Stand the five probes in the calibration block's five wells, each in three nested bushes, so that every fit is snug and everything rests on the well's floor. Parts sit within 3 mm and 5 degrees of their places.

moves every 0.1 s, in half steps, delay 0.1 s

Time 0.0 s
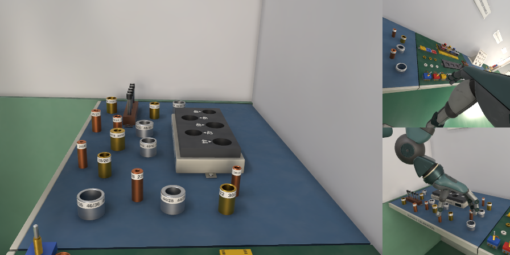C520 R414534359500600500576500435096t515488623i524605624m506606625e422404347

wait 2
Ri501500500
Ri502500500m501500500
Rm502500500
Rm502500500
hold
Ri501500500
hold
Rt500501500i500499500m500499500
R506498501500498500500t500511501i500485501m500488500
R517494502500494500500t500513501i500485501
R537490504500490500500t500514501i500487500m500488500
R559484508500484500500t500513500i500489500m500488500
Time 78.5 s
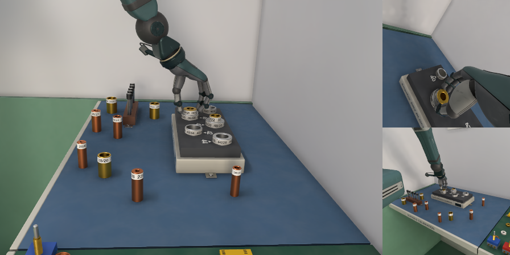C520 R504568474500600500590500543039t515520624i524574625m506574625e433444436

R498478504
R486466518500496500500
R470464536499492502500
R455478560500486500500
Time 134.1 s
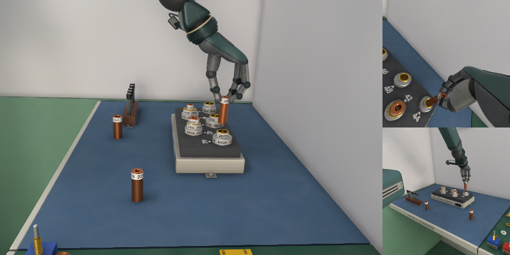C520 R523549433500600500598500518011t514533624i524559626m506560625e435432414

hold
R502510501
R504520502
R502524501
R500522500
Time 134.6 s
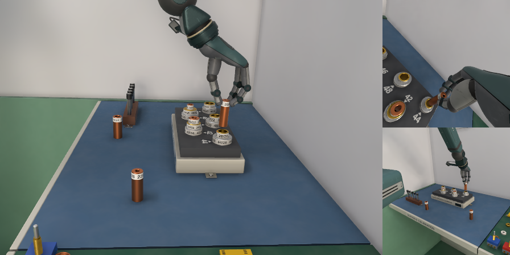C520 R523552434500600500598500518011t514533624i524559626m506560625e436434414

R501516498
R501512498
R500508500
hold
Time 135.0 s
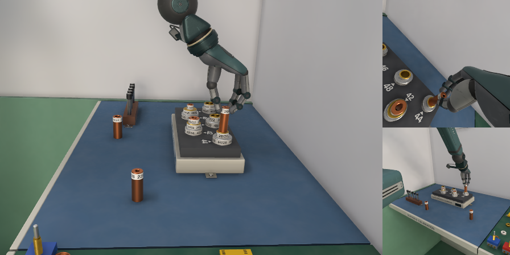C520 R523555433500600500598500518011t514533624i524559626m506560625e437437414

hold
hold
R498508499
R496522500t502509498m500496498
R496538500
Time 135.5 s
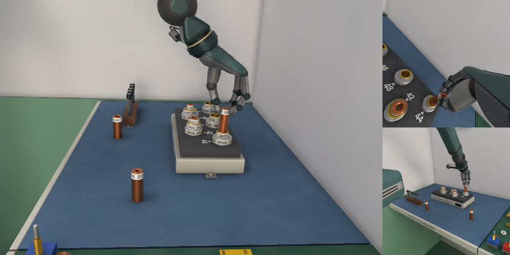C520 R523556433500600500598500518011t514533624i524559626m506560625e438438414

R497546501
R500538500
R500526500t501507498i499496499m500497499
R498512499t500502500i500499500m500499500
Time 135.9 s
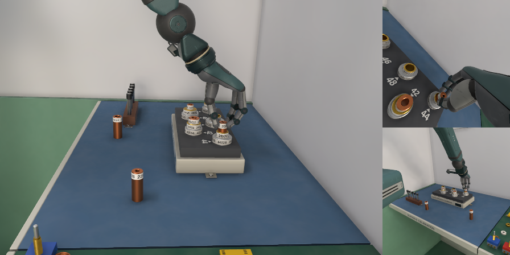C520 R523564434500600500598500518012t515533625i524559626m506560625e440444415

Rt500499500i500501500m500501500
Rt500497500i500503500m500503500
Rt500495500i500505500m500505500
R500500500t500495500i500506500m500507500
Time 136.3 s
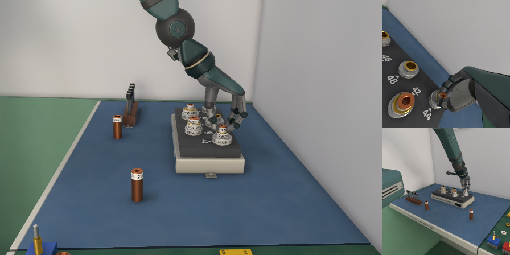C520 R522565433500600500598500518016t515531625i524562626m506562625e440444415

Rt500497499m500504500
Ri499502499m500501500
hold
Rt501500500
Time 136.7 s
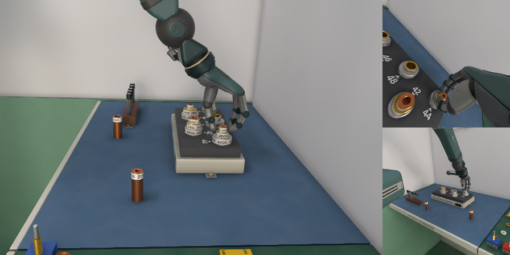C520 R522566433500600500598500518024t515527624i524566625m506566625e440444415

hold
Rt500501500
hold
R500498500
R500488500
R497478496500502500500t500497500i500503500m500503500
R483466482500504500500
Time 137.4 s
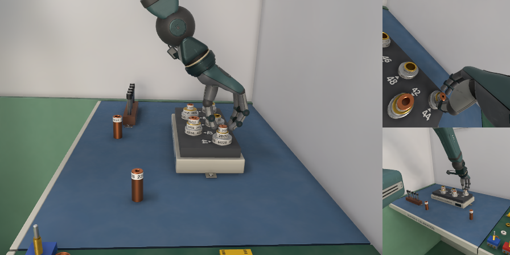C520 R522563433500600500598500518025t515527624i524567625m506567625e439442415

R464464465500506500500
R447476447500508500500
R433494435499510502500
R426508427499512502500
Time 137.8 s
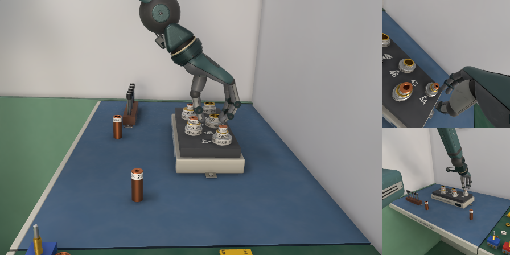C520 R512558423501600500599499512030t515525624i524569625m506569625e436432410

R423514423499514502500
R421516422500514500500
R424516421500514500500
R423516423499516502500
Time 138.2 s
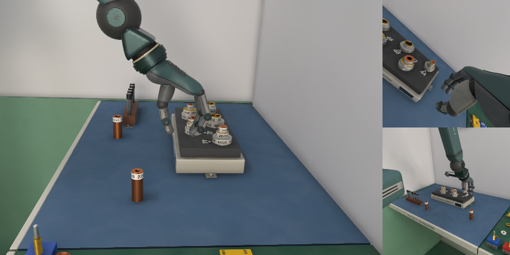C520 R496561408501600500600499502030t515525624i524569625m506569625e434427402

R428516426499516502500
R439514436499514502500
R450512449499512502500
R465508463500508500500
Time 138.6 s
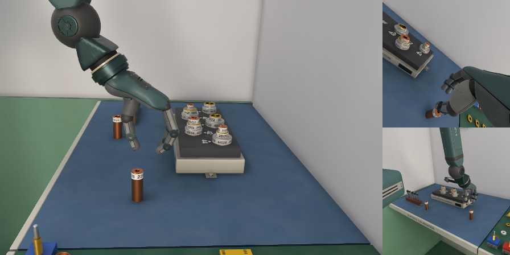C520 R483564395500600500600500492030t515525624i524569625m506569625e433426395

R479504475500506500500
R490502488
hold
hold
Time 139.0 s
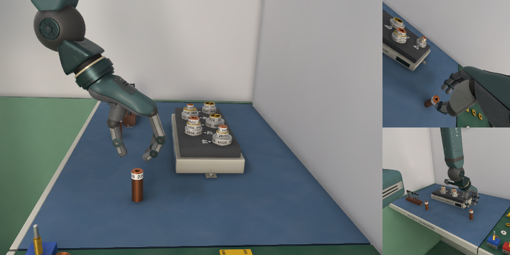C520 R480565392500600500599500489030t515525624i524569625m506569625e433426393

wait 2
R501508498
R503520499
R504534500
R505540498
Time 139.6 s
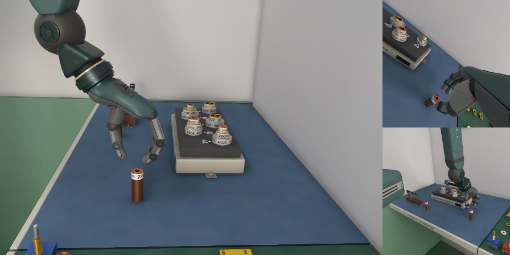C520 R481568392500600500599500489030t515525624i524569625m506569625e435430393

R503534499
R500522500
R500510500
R500504500
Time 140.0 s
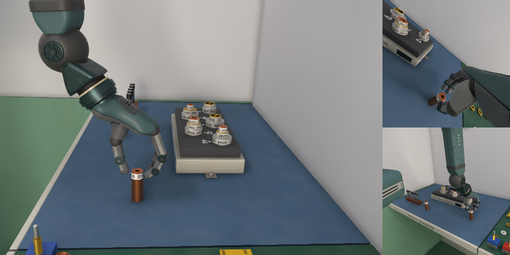C520 R481574391500600500599500489030t515525624i524569625m506569625e437435392

hold
Rt500505500i500497500m500495500
hold
Ri500497500m500495500
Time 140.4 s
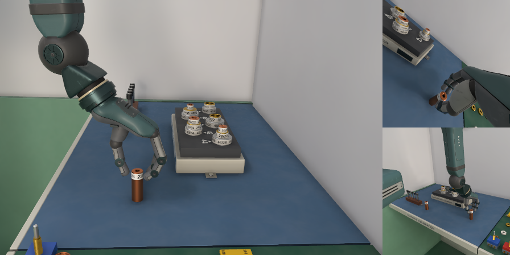C520 R481574391500600500599500489024t515528624i524567625m506566625e437435392

Rt500504500i500497500m500495500
Ri500497500m500495500
Rt500503500i500497500m500495500
Rt500498500i500497500m500501500
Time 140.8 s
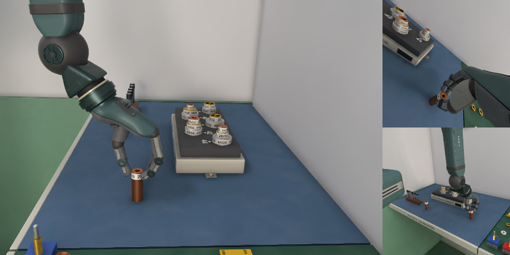C520 R481574391500600500599500489017t515530624i524564625m506561626e437435392

Ri500497501m500501500
Ri500497501
Ri500495500
Ri500493500
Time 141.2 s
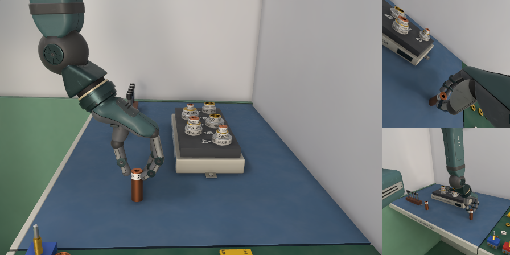C520 R481574391500600500599500489018t515528624i524560626m506562626e437435392

Rt501504499i500498499m500498499
Rt501506499i499499499m500497499
hold
Ri500497499
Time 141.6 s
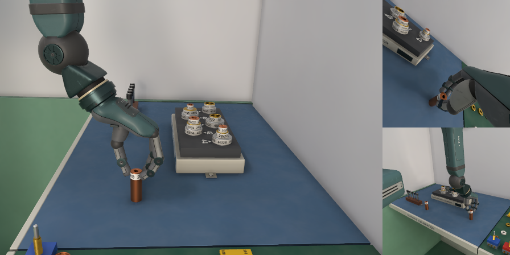C520 R481574391500600500599500489015t515530624i524560626m506561625e437435392

hold
Rt500505499i500496499m500498499
R500498500
R502488501m500497499
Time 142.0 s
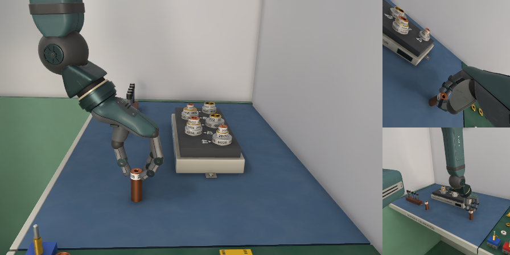C520 R481574391500600500599500489015t515530624i524559626m506560625e437435392

R503474506500498500500
R511454522500494500500
R520442540500490500500
R534440561500486500500t501507499
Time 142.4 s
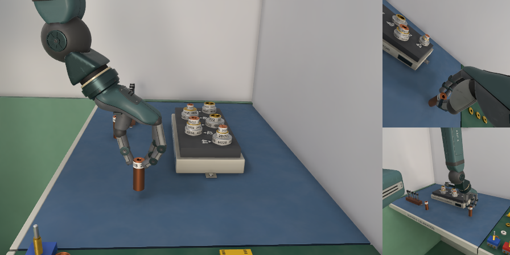C520 R483566396500600500600500493015t515530624i524559626m506560625e434428395

R543448577500482500500i499496498
R553456589500480500500t501508498m500497499
R553462596500480500500
R554464599500480500500i499496499
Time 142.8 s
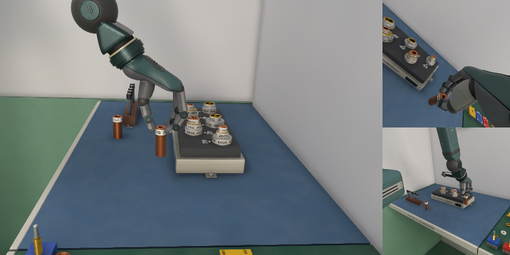C520 R493556413500600500600500507014t515530624i524559625m506560625e431423405

R553462601500482500500
R554462599502482501500
R556462600500484500500
R554464599501484498500
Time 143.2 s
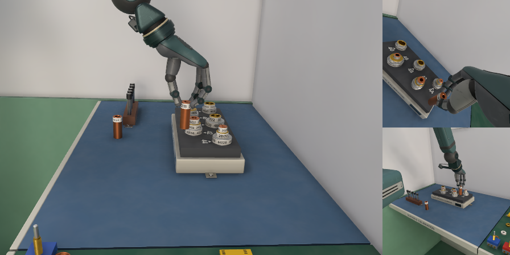C520 R505549433500600500598501520014t515531624i524559625m507560625e430423414

R553464601501486498500
R554468599500486500500
R552478595500486500500
R544502580501490498500
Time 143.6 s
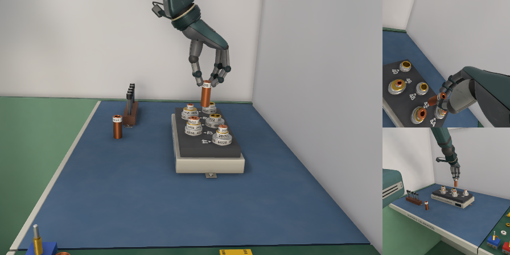C520 R516543453500600499595501530014t515531624i524559625m507560625e430427422

R530524559501492498500
R516530533
R506524514
R501514503
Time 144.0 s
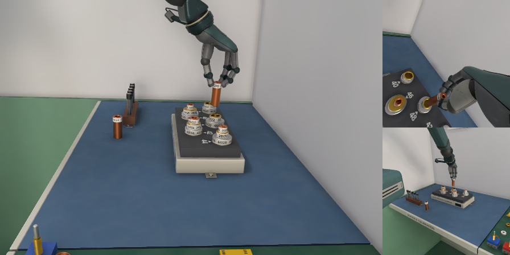C520 R520548461500600500594500533014t515531624i524559625m507560625e433435427

hold
hold
hold
hold
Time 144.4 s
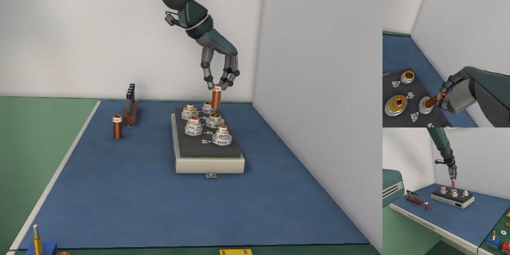C520 R520549461500600500594500533014t515531624i524559625m507560625e434436427

R501510498
R501520498
R501524498
R501518498
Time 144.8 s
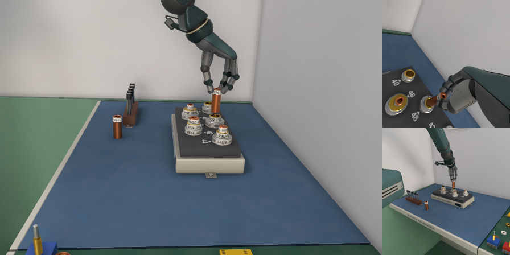C520 R521552461500600500594500533014t515531624i524559625m507560625e435438427

R501516498
R500512500
R500506500
Rt502507498m500496498
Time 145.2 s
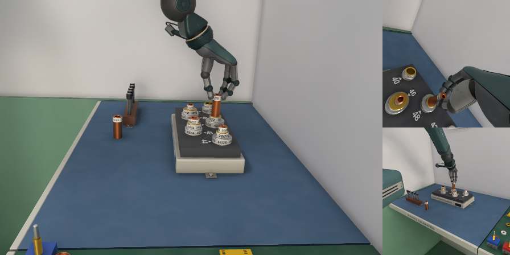C520 R521555461500600500594500533014t515531624i524559625m507560625e435440427

hold
hold
R499510502
R498522504
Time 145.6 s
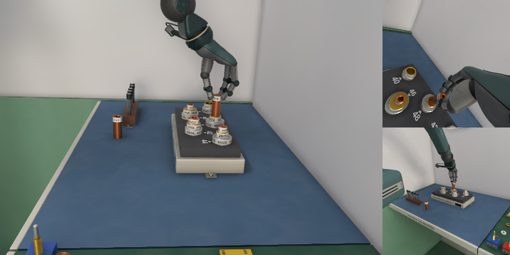C520 R521555461500600500594500533014t516530624i524559625m507560625e435441427

R498538504
R499544502
R500538500
R500526500t501506499i499497499m500497499
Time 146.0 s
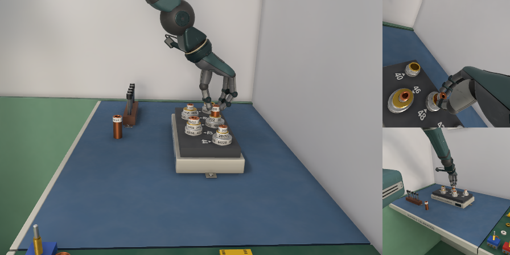C520 R520564462500600500594500533014t516530624i524559625m507560625e437447428

R498512499t500502500i500499500m500499500
R498504499t500499500i500501500m500501500
Rt500497500i500503500m500503500
Rt500495500i500505500m500505500
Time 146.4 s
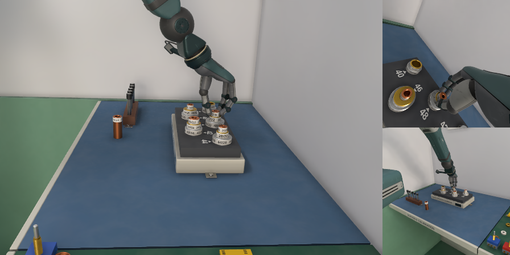C520 R520565461500600500594500533017t516529624i524561626m507561625e438448428

Rm500504500
Rt500499500i500505500m500503500
Rt500501500m500502500
hold
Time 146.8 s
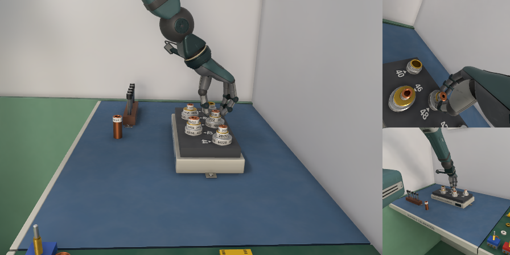C520 R520565461500600500594500533025t516526625i524566626m507566625e438448428

hold
R500488500
R496474500t500497500i500503500m500504500
R471462503500498500500
R443462506500496500500
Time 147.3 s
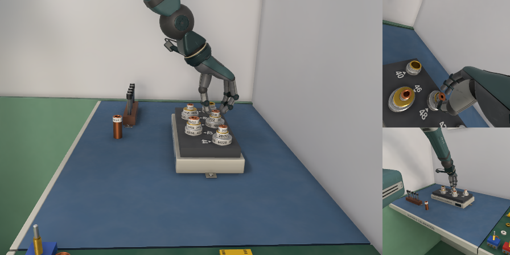C520 R520562461500600500594500533028t515525625i524569626m507568625e436443428

R417476508500494500500
R398496509500492500500
R390510512499490502500
R385514512499490502500
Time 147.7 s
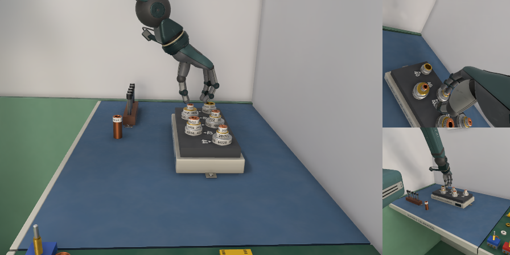C520 R501559463501600500592499538032t515523625i524570626m507570625e430432430

R385516512499490502500
R385516512500488500500
R387516513500488500500
R391516513499488502500
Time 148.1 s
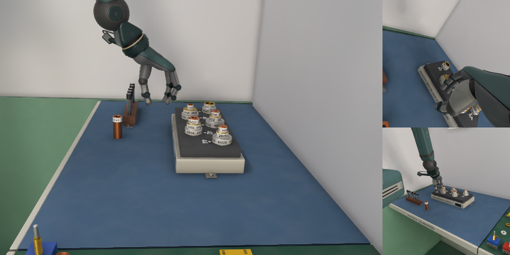C520 R478562465501600500589499546032t515523625i524570626m507570625e425426435

R404514510499488502500
R421512508499490502500
R444508507499492502500
R465504506
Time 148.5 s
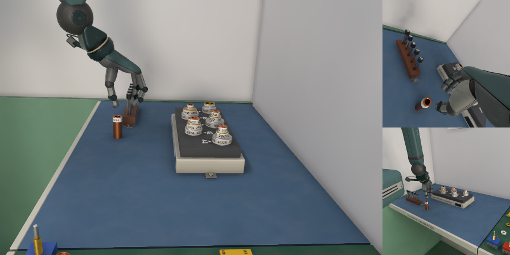C520 R459564466500600500585500552032t515523625i524570626m507570625e422425439

R485502503500498500500
hold
hold
hold
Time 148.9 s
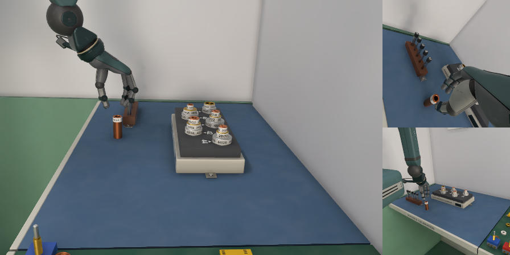C520 R456565467500600500584500554032t515523625i524570626m507570625e421425440

hold
R501508503
R503520504
R503534504
R502540501
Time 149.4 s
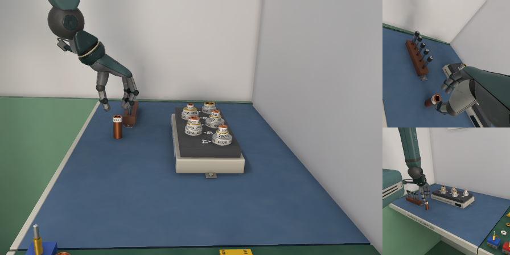C520 R457569467500600500584500554032t515523625i524570626m507570625e423429441

R502534501
R500522500
R500512500
hold
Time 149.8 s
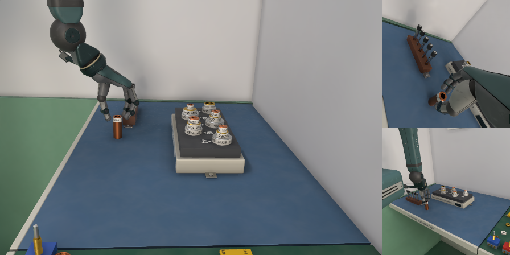C520 R457574467500600500584500554032t515523625i524570626m507570625e425434442

hold
Rt500506500i499494500m500495500
hold
Rt500506500i500494500m500495500
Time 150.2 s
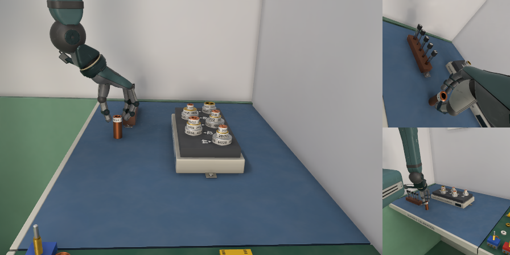C520 R457574467500600500584500554024t516527625i524566626m507567625e425434442

Rt500505500i500494500m500495500
Rt500504500i500494500m500495500
Rt500500499i500498499m500495500
Rt500504499i500497499m499499500
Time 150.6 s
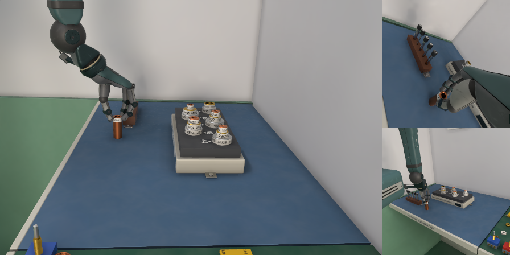C520 R457574467500600500584500554018t516529625i524562626m507562626e425434442

Rt500509498i499496499m499499499
Ri499496499
Ri499495499m500497499
hold
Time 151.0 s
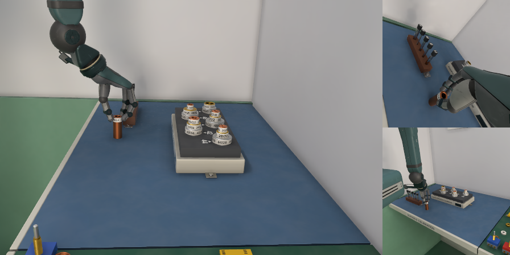C520 R457574467500600500584500554016t515531625i524562626m506563625e425434442

Rt501508498
hold
R500498500i499495498m500497498
R504490502t502509498
R510478503
